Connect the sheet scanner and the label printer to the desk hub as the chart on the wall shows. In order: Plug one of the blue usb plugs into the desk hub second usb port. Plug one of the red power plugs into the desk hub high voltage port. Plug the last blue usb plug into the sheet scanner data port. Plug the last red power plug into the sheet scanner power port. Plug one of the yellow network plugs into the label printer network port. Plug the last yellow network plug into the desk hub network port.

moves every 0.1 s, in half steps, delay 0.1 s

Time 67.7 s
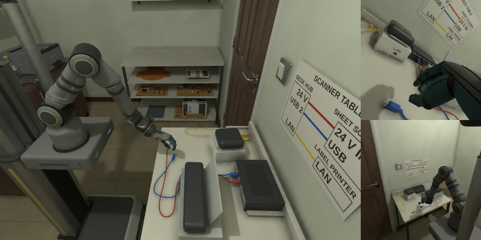C537 R485662410535594498585467459015t513525605i521554606m506553605e422554401

R494526509491470496500
R497532507493480497500
R499532503497488499500
R500524500
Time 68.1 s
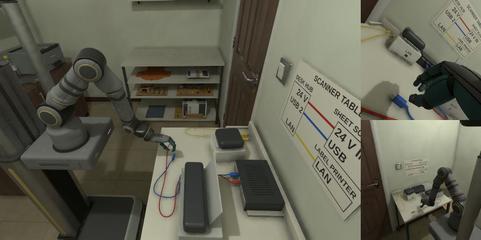C537 R484667411537593498590464474015t513525605i521554606m506553605e426558400

hold
R499502498
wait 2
R500518500
R500536500
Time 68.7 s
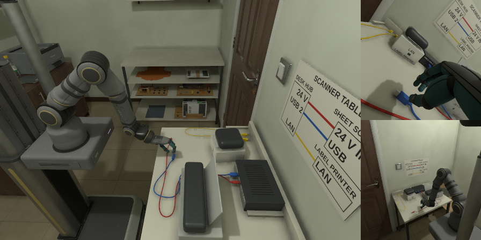C537 R484668411536593499590465475015t513525605i521554606m506553605e428560400

R500542500
R500534500499498498500
R500522500
R502516499
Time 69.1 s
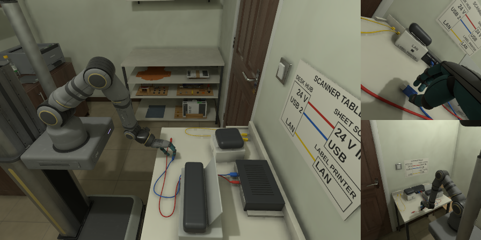C537 R484675411537593499590464475015t513525605i521554606m506553605e432566400

R505508497
R510506496m500501501
R515506493
R517508494502502503500
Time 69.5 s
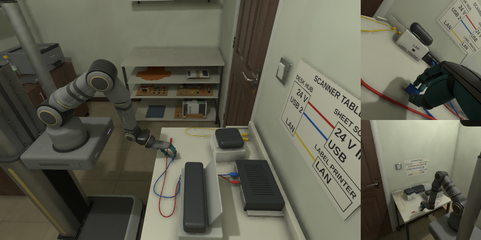C537 R485676411537593498590463476015t513525605i521554606m506553604e433567400

R515512493505502516500
R511514495509502530500i499499500
R510512496511500540500
R510508496511500540500
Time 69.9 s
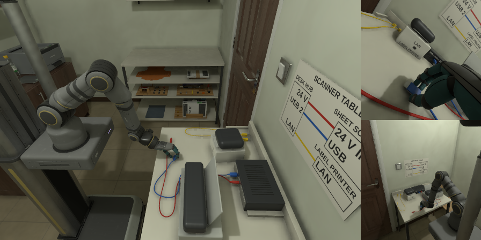C537 R487678410528596501593474474016t513526604i520554606m506555606e431565398

R508504497509498530500m500498499
Ri500498499
Rt499498500
Rt500502499i500496499m500497499
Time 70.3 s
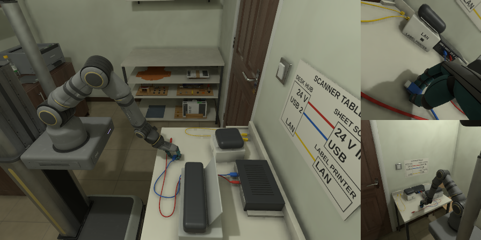C537 R488678410512599506596490474016t513526604i520554606m506554605e430562398

Rt501510497i499494498m499494498
Rt502518494i499491497m499491496
Rt502520493i499490497m499491496
hold
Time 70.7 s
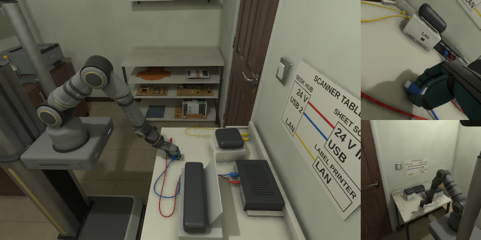C537 R488679410512599506596490474013t513527604i520552605m505552605e430563398

R500492500i498491497
R500484500
R500468500
R501458497e475470501
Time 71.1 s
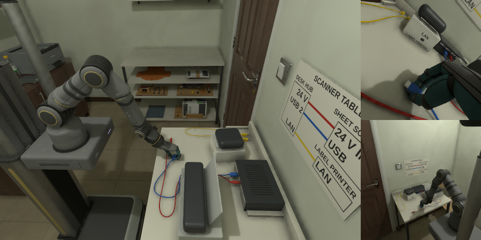C537 R488677410512599506596490474012t513528604i520552605m505552605e428561399

R501454497e471466502
R499458498e473470502
R500472500e482480504
R500486500e490490504
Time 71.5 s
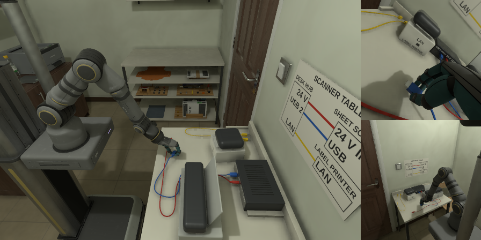C537 R488670410512599506596490474012t513528604i519552605m505552605e424555399

Re498498501
hold
hold
R498494489500506500500
R496488479501512497500
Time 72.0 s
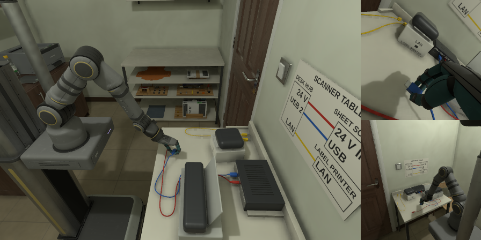C537 R488669410512599506596490474012t513528604i519552605m505552605e423555399

R491486463501520497500
R490490450501526494500
R486494436503534493500
R484496425505538492500
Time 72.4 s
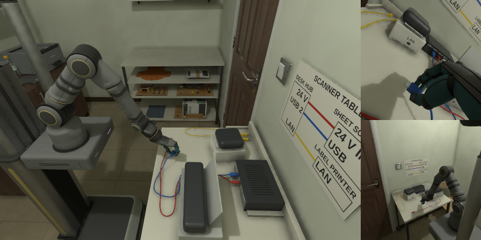C537 R486667404515599505592488462012t513528604i519552605m505552605e422553398

R484498421506542491500
R484498418506542491500t500518493i499490497m500492497
R486498417506544491500
R486500417509544492500
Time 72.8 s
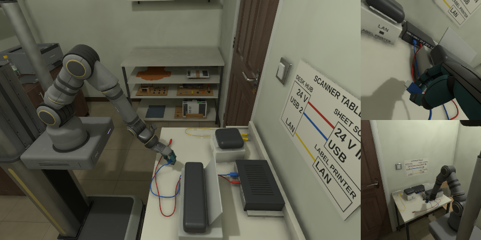C537 R484666390521598504579486440012t513528604i520552605m505552605e421553395

R487500414510544494500
R489502415512542493500
R491500414512542493500
R492502415513542494500e496506467
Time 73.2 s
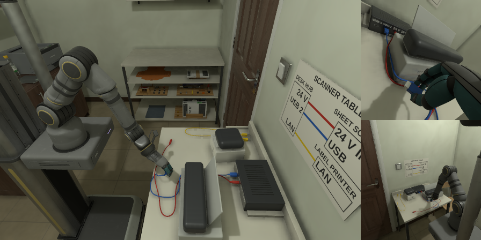C537 R482666375527596504560487421012t512528604i520552605m505553605e420554391

R494500414514540496500
R494502414516540495500
R496502413516540495500
R497502415518540496500t503518494m500491496
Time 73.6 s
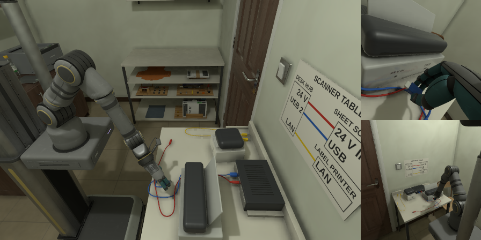C537 R480667360531595506538493408012t512528604i520552605m505553605e420555385

R498504417518540496500
R497504419518538496500
R499508430517532497500
R501510441513526499500
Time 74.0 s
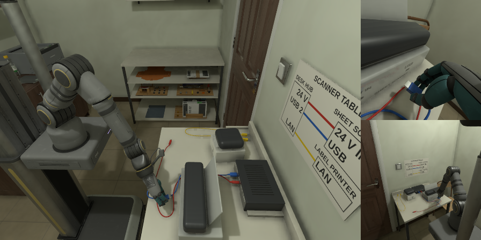C537 R480667346535593509514504401012t513528604i520552605m506553605e420557382

R504514457511518498500
R504516469506514499500
R504514483
hold
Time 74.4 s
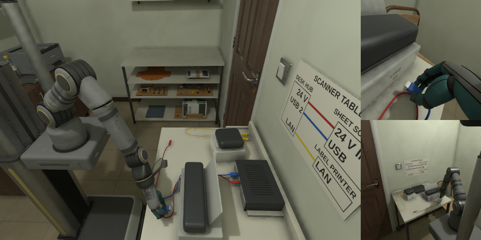C537 R481670338537592510503510401012t513528604i520552605m506553605e422560380

hold
hold
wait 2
R500498500501500502500
R499500503
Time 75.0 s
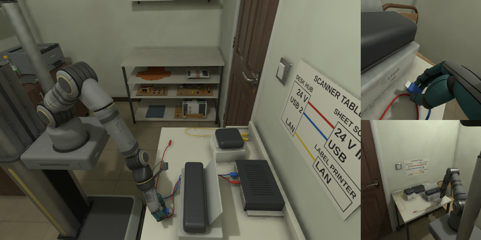C537 R481671338538592510502510401012t513528604i520552605m506553605e423560380

hold
hold
hold
hold
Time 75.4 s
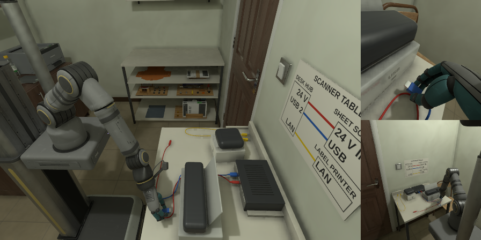C537 R481671338537592511502510401012t513528604i520552605m506553605e423560380

Rt503518493
hold
hold
R506500499500502507500
R514502496500506514500
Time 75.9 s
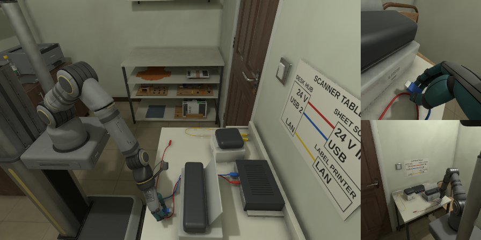C537 R481671338536593510502510401012t513528604i520552605m506553605e423560380

R521504499498508523500
R522506501499510529500
R523508502499510529500
R520508502500510526500
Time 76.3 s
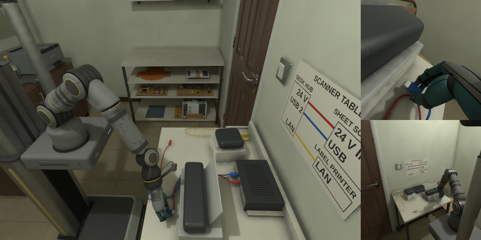C537 R484672338522597508495509401012t513528604i520553605m506553605e426564380

R522506501498506520500
R519502500498504513500
R513500499
hold
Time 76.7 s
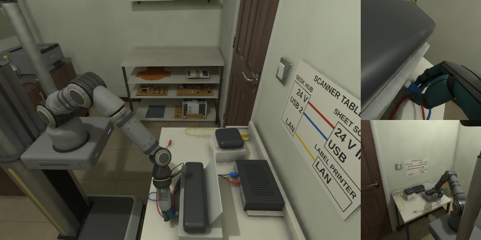C537 R487673338513599507491508401012t513528604i520553605m506553605e428569378

R502500499500500500500
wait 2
R503498501500498500500
R506498499498496501500
R509498499
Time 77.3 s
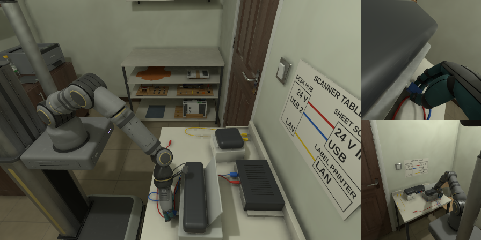C537 R487673338513599507492508401012t513528604i520553605m506553605e428569378

R509500499
R507498500
R507498500
hold
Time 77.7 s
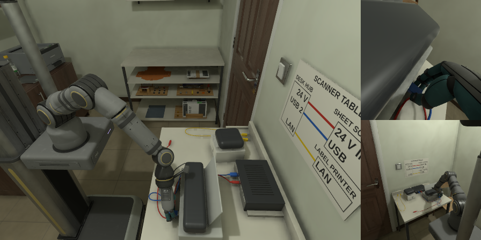C537 R488673338512599506492507401012t513528604i520553605m506553605e429570378

hold
R504500500
hold
hold
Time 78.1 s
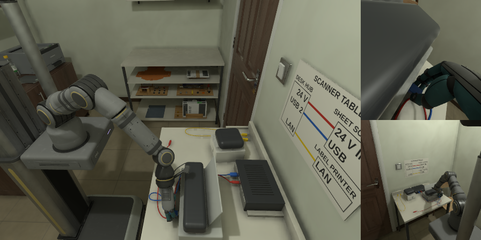C537 R489673338512599506492507401012t513528604i520552605m506553605e429570378

R510500501501500497500
R516500499501500494500t504522491i498488496m499489495
R517500501500500493500t505523490i498487495
R514500500499500491500m499488494
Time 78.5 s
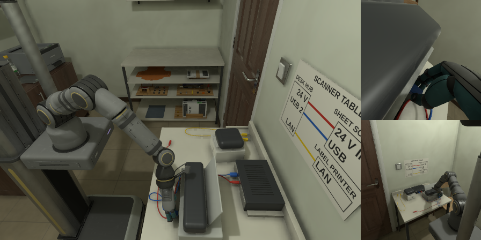C537 R489673337514599507492508401012t511528604i520552605m506553605e429570377

R515498502499498498500
R514496500500496504500
R515498502501498502500
R511500503501502494500
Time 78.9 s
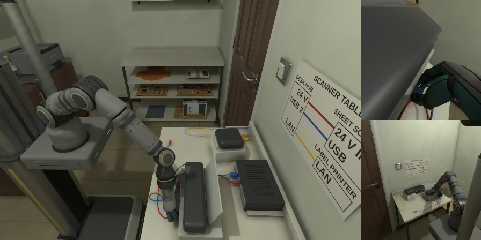C537 R490673337513599506493507401011t511528604i520552605m505553605e429571377

R511500503501500497500
R513496502500498504500
R513498502500496504500
R510500501501500497500t507523490
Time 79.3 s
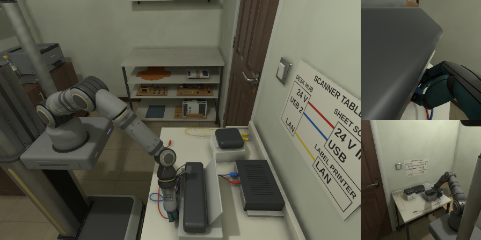C537 R491673337512599507493507401011t511528604i520552605m505553605e430572377

R508500502
hold
hold
R511500503
R513500502500500496500t508524489m499489495
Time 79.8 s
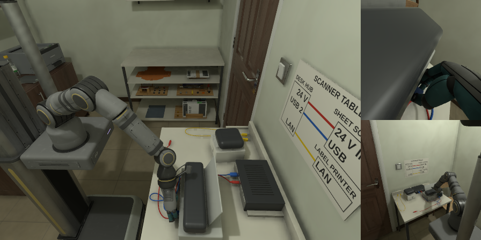C537 R491673337514599506492508401011t511528604i520552605m505553605e429571377

R513500502499498498500
R512498500501498502500
R503498501501498502500
R494500501
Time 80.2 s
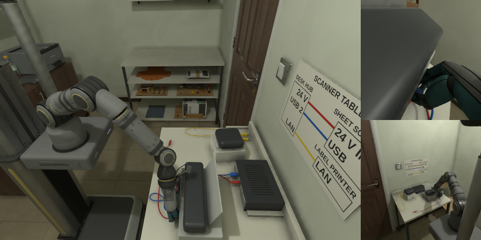C537 R491673337513599507492508401011t511528604i520552605m504553605e429571377

R492500503
hold
hold
hold
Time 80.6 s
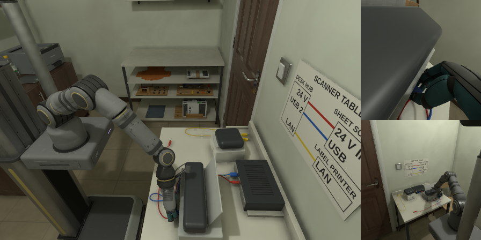C537 R490673338514599507493508401012t514529604i520553605m505553605e429570378

Rt504518493i498490496m500491496
R500500500t501506498i499496499m500497499
R502500499t500499500i500501500m500501500
R503496501t500499500i500501500
R499484506500498500500t500499500i500502500m500502500
R496466512499494498500t500498500i500502500m500502500
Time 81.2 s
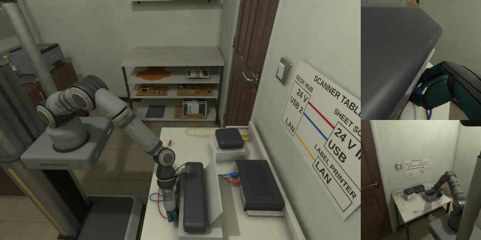C537 R490672338514599507493508401016t514526604i520555606m505555605e429570378

R487454532496486498500i500502500m500502500
R482452554495478496500
R476460579493468497500t500498500
R474470594492460498500t499498500
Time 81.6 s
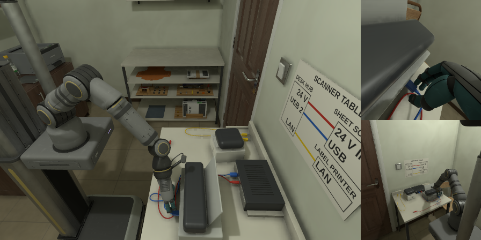C537 R488664346515599506505505400020t514525604i520557606m505557605e424560383

R474482603491454496500
R477490606491454496500t499498501
R480494609492454498500
R485496608493454500500
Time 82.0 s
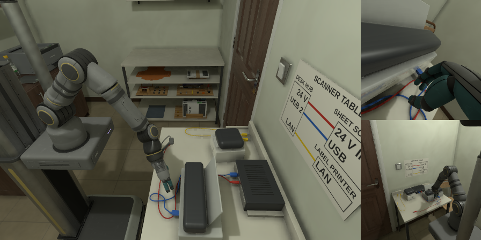C537 R483662364516599504532498405022t513522605i520557606m505557605e420553393

R488498609493452500500
R489500608494452501500
R493500606494454501500
R495500606495454503500
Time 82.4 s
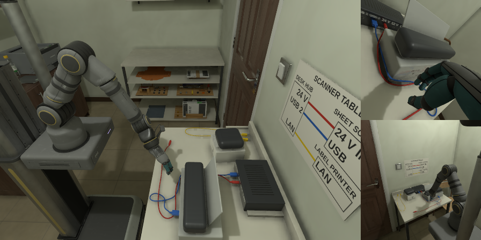C537 R481662384515599504558494419023t513522605i520557606m505557605e417550399

R498502607497454502500
R498504607498452504500
R500504606498452504500
R502504605498452504500
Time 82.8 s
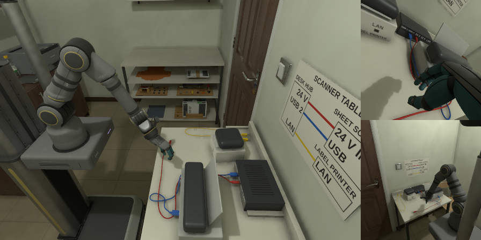C537 R481662403511599505579494439022t513522605i520557606m505557605e417549403

R502506605499452506500
R503506604500452507500
R504508601501454506500
R505510598501456506500
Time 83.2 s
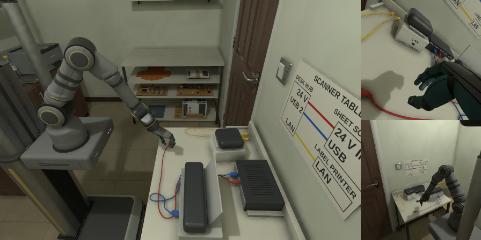C537 R481663421506600506593497464022t513522605i520557606m505557605e418550407

R504516587503462505500
R502522572502468503500
R501526551502476503500
R500526531501484502500
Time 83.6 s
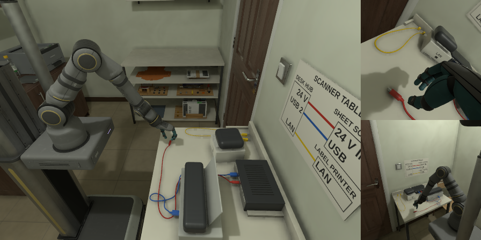C537 R482667435502600508599499484022t513522605i520557606m505557605e421553410

R501520513
hold
hold
R502498499
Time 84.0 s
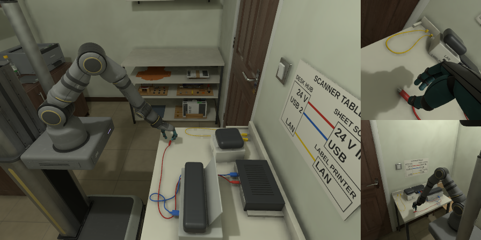C537 R482670437501600508599500487022t513522605i520557606m505557605e423555410

hold
R502502499
R499518498
R499534498
R499538498
R502532499
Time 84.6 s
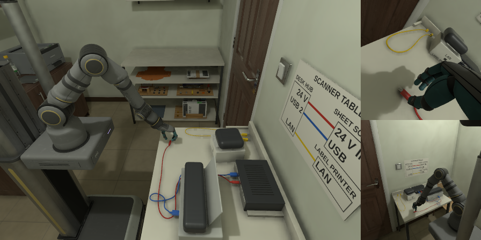C537 R482673437501600508599500487022t513522605i520557606m505557605e426559410

R502526499
R499522498
R499516498
R499512498
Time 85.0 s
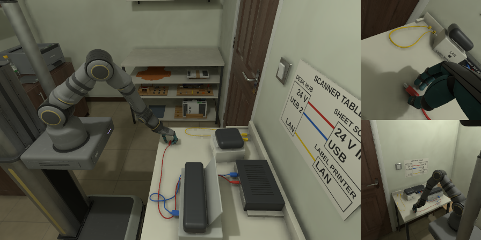C537 R482678437501600508599500487022t513522605i520557606m505557605e429562409

hold
hold
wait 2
Rt500504500i500496500m501498501
Rt500507500i500494500m500496501
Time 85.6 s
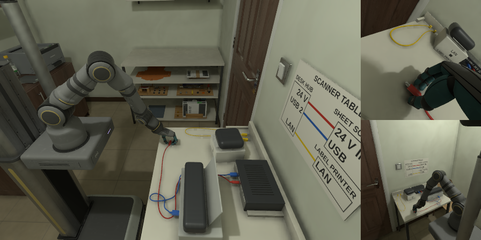C537 R482679437502600508599499487022t513522605i520556606m505556605e430562409

R499502498m500496500
Rt500506500i500494500m500495500
R497502499t500506500i500494500m500495500
Rt500501499i500498499m500495500
